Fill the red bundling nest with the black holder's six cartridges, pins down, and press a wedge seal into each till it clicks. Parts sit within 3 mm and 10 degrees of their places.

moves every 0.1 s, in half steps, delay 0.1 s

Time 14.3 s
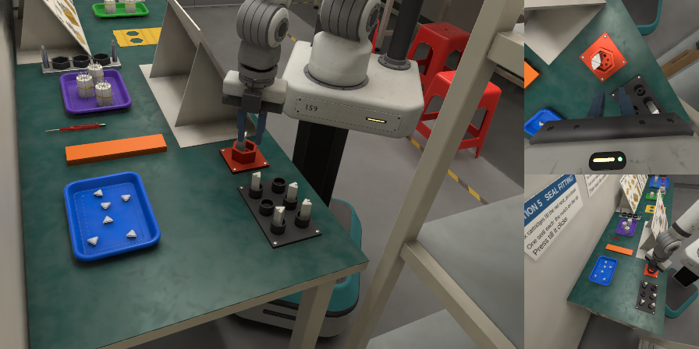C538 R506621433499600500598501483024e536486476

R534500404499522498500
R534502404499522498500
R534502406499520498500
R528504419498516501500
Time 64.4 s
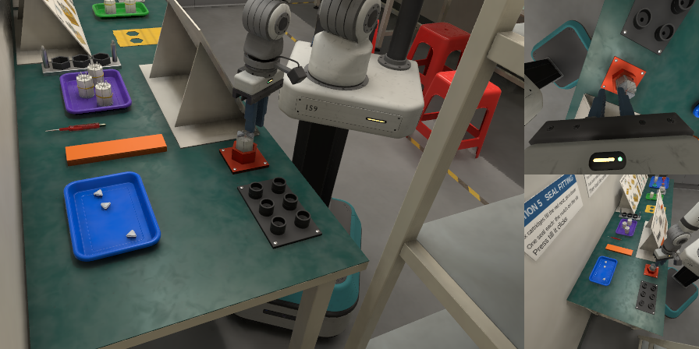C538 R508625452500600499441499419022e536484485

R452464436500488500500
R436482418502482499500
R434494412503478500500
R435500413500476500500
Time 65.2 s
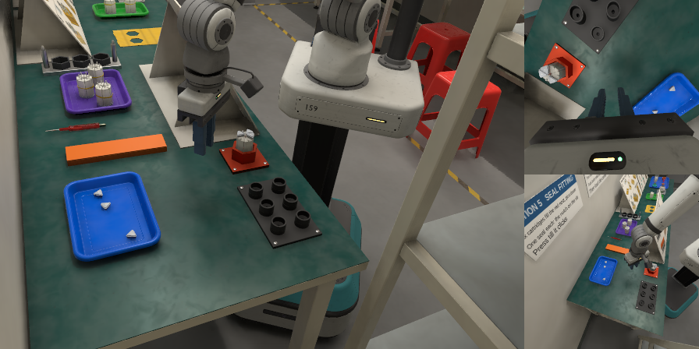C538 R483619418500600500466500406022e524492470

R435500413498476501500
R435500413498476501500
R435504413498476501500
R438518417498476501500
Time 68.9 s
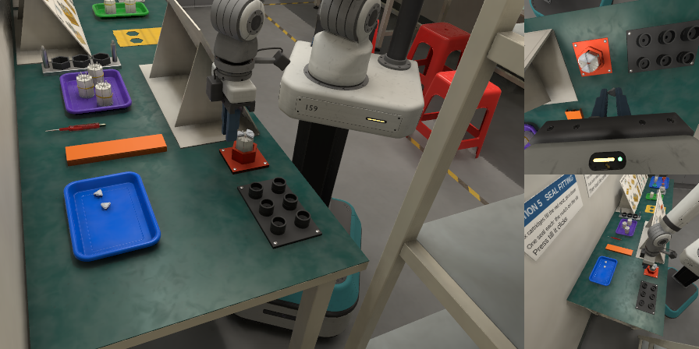C538 R495619432500600499536499407014e533486479

R532502538502498499500
R515500518
R505500506
hold
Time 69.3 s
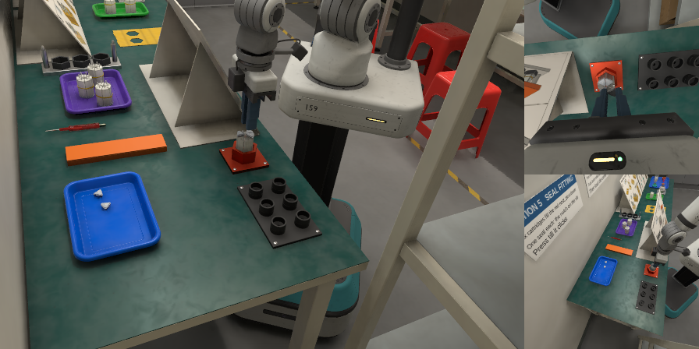C538 R505619444500600500540500408014e537483485

hold
R499516498
R500530500
R499532498
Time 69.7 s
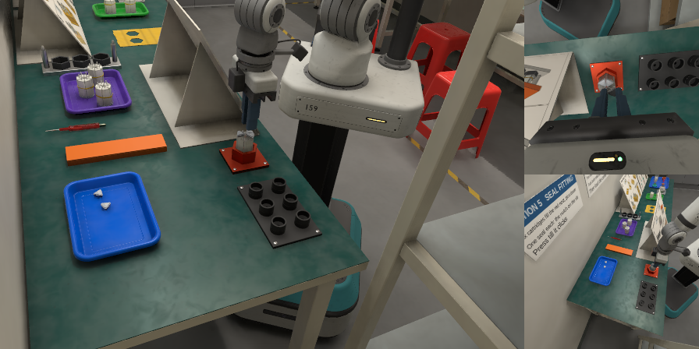C538 R505620444500600500540500408014e536484483

R500522500
R501510502
R500504500
hold
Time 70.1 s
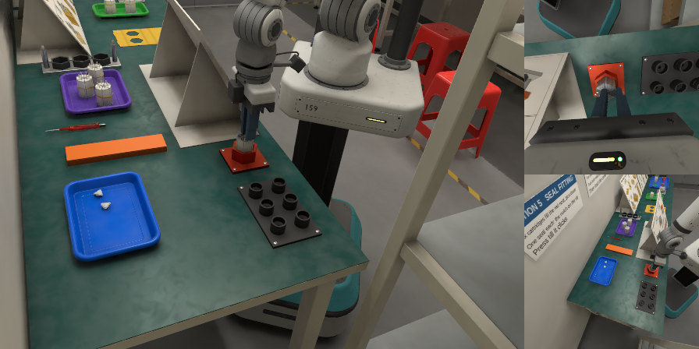C538 R505625444500600500540500408014e533485480

hold
hold
R501500502500500500510
R501500502500500500507
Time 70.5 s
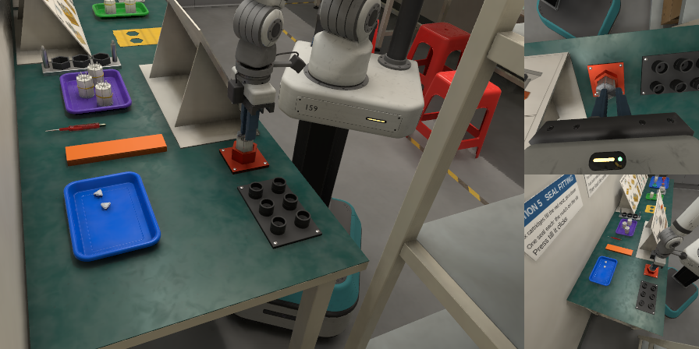C538 R505625444500600500540500408014e533485480

R500500500
hold
R500498500
R500494500
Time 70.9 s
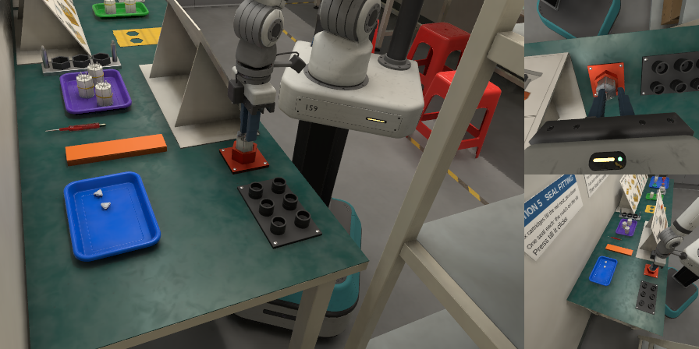C538 R505625444500600500540500408021e533485480

R504492492
R512494477
R512500474
R507506486
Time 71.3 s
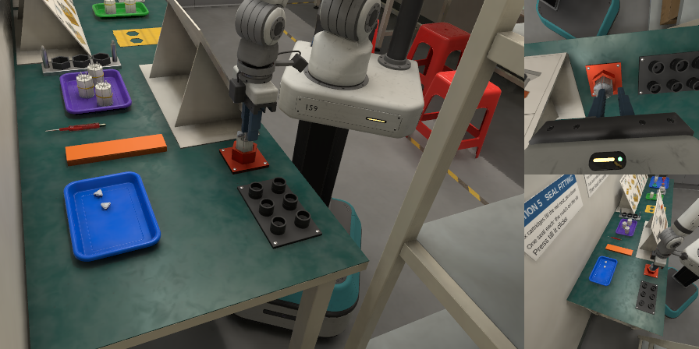C538 R506624442500600500540500408021e534485479

R502512499
R500518503
R501524502
R501530502
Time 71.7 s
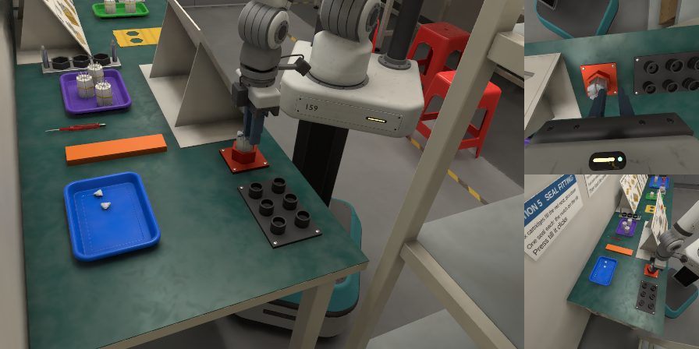C538 R507624440500600500540500408021e534486478

R503532503
R504532505499500498500
hold
hold
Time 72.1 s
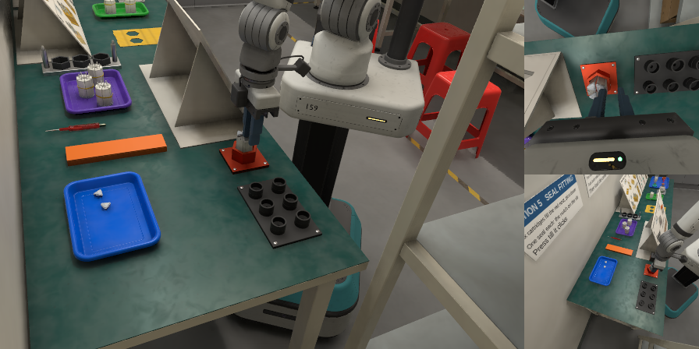C538 R506625439499600501540501408021e534486477

R504518502
R504506502
R503494503
R503484503
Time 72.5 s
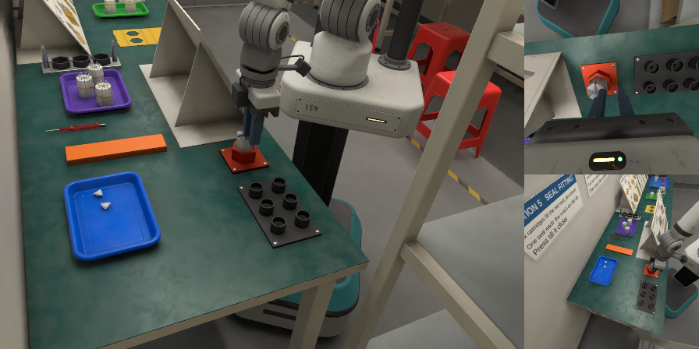C538 R507624440499600501540501408021e535486478

R501484502
hold
hold
hold
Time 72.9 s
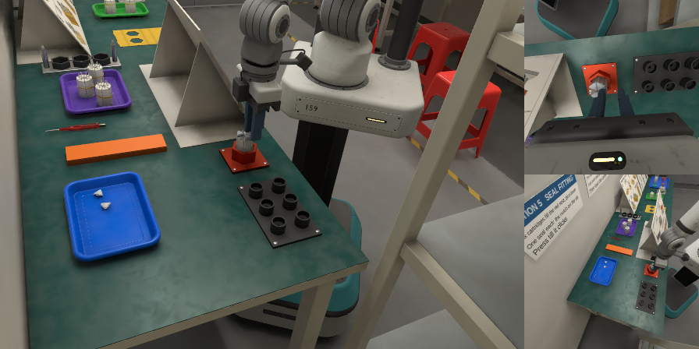C538 R507622440500600500540500408021e536485480

R499506498
R497514497
R497516497
R500514500
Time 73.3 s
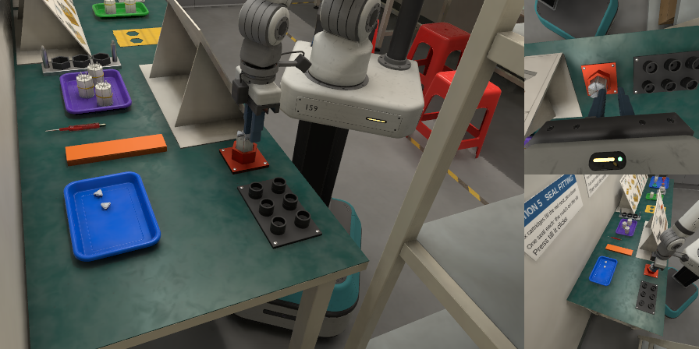C538 R507623440500600500540500408021e535485479

R501512502
R500514500
R500520500
R500524500
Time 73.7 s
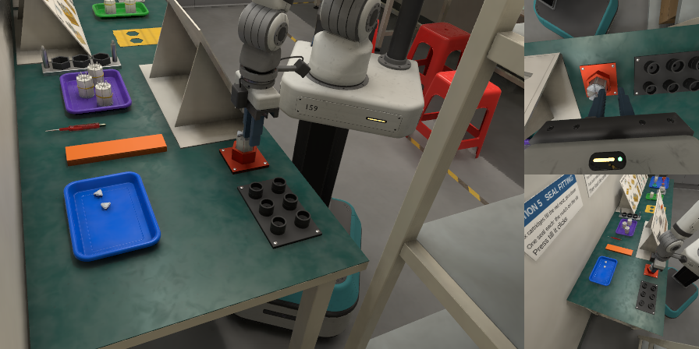C538 R506625440500600500540500408021e534486477

R500524500
hold
hold
R500502500
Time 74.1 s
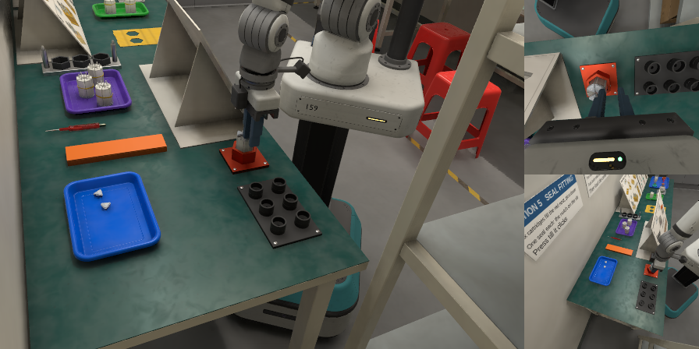C538 R506625440499600501540501408021e534486477

R493480498
R464466486497494500500
R434462472498490501500
R414478460500486500500
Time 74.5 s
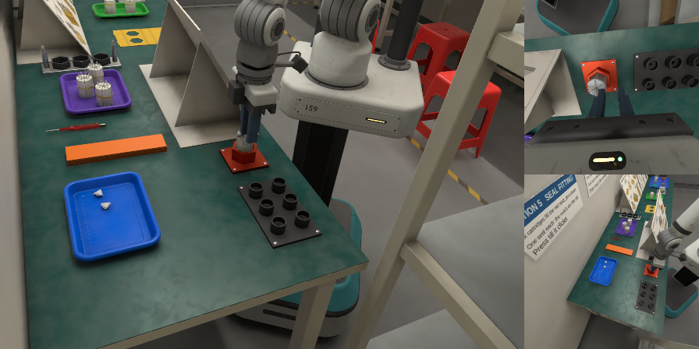C538 R503622438500600500541500409021e534485479

R406492456500482500500
R406500459500478500500
R408500459500478500500
R407500458500480500500
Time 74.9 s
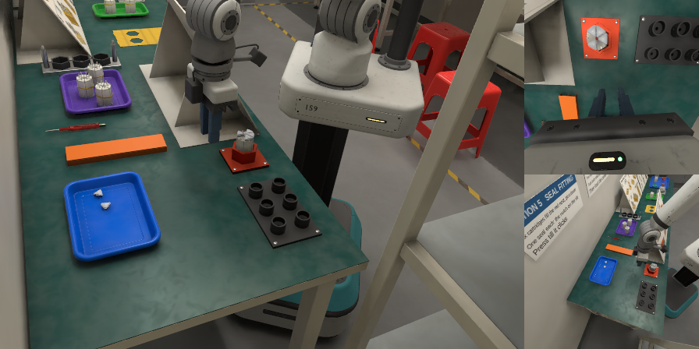C538 R484619429500600500553500415021e525490475

R407500458500480503500
R407500458500480503500
R407500458500480500500
R406502459500478500500
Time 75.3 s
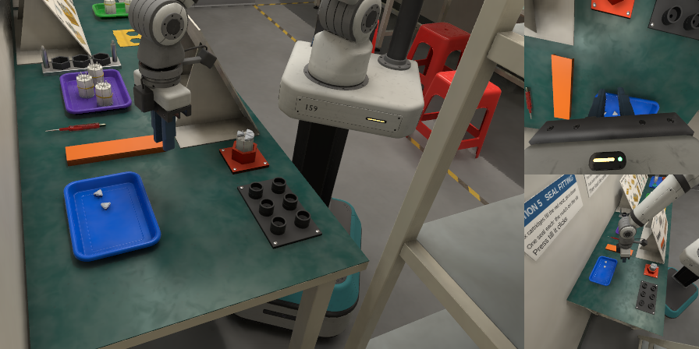C538 R464619420500600500566500424021e514498468

R408508459498478501500
R417528463498480501500
R429550468500482503500
R455562480501486502500
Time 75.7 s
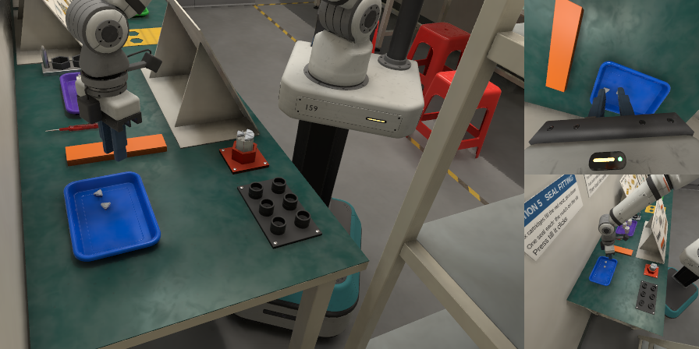C538 R444621411501600500577499436021e501510462

R482564491500490500500
R496556498498494501500
R500548500
R503538500
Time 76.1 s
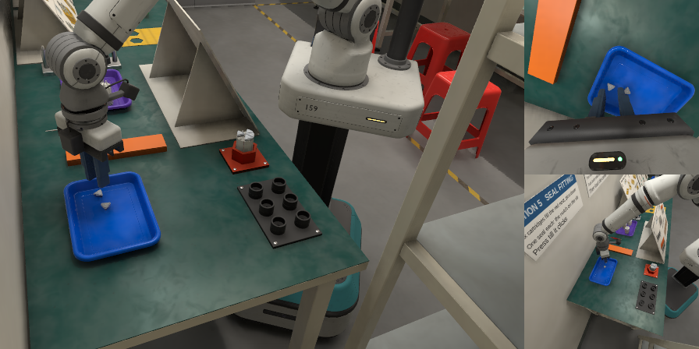C538 R438635408500600500582500443021e495521457

R502526499
R500514500
hold
hold
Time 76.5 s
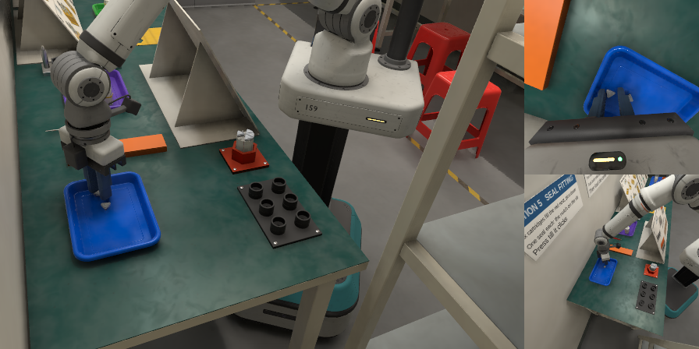C538 R438641408500600500582500443021e493524456

hold
R500500500500498500491
hold
R500498500500500500500
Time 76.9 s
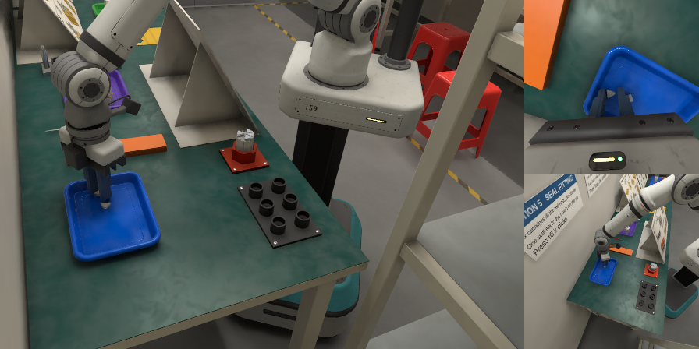C538 R438641408500600500582500443021e493524456

hold
R500488500500500500497
R501466502
R507438505500504500500
